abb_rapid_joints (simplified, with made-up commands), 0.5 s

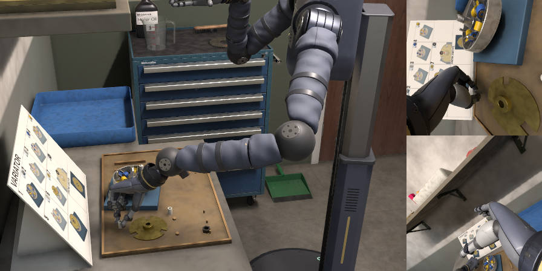R joints 41 13 -36 143 16 -72 106, 426 53 1418, 21 97 -11, 96 -19 19, 96, tips 15 -12 123, 21 106 124, 4 106 125, -13 107 122, -28 104 102. L joints 13 58 -28 82 42 -30 -21, 560 497 939, 26 44 -86, -86 50 0, 0, tips 15 -35 124, 16 -57 126, 6 -44 69, -10 -40 61, -21 -40 55. Torso joints 879. Camera 218 1548 1769, 10 -88 -47, -99 -11 0
T_ROB_R: MoveAbsJ [41.0,13.0,-35.9,142.8,16.3,-72.2,105.8], v10, fine, tool0;
T_ROB_R: g_MoveTo 96.0;
T_ROB_R: Set_thumb [15.0,-12.0,123.1];
T_ROB_R: Set_index [21.1,105.6,124.2];
T_ROB_R: Set_middle [3.9,106.3,125.3];
T_ROB_R: Set_ring [-12.5,106.7,121.6];
T_ROB_R: Set_little [-28.1,104.3,102.2];
T_ROB_L: MoveAbsJ [13.1,57.9,-28.4,82.3,41.5,-30.0,-20.6], v10, fine, tool0;
T_ROB_L: g_MoveTo 0.2;
T_ROB_L: Set_thumb [15.0,-34.9,123.8];
T_ROB_L: Set_index [16.0,-56.5,125.7];
T_ROB_L: Set_middle [6.4,-43.7,68.6];
T_ROB_L: Set_ring [-9.8,-40.3,60.6];
T_ROB_L: Set_little [-20.9,-40.0,55.0];
Set_torso [878.8];

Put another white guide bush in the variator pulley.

T_ROB_R: MoveAbsJ [41.0,13.1,-35.9,142.8,16.3,-72.2,105.8], v10, fine, tool0;
T_ROB_L: MoveAbsJ [14.4,67.6,-30.6,93.7,54.8,-31.4,-28.9], v150, fine, tool0;
T_ROB_L: g_MoveTo 0.0;
T_ROB_L: Set_thumb [15.3,-43.1,121.2];
T_ROB_L: Set_index [18.0,-47.4,122.6];
T_ROB_L: Set_middle [6.5,-43.7,63.2];
T_ROB_L: Set_ring [-9.8,-41.2,56.8];
T_ROB_L: Set_little [-21.3,-41.3,51.2];
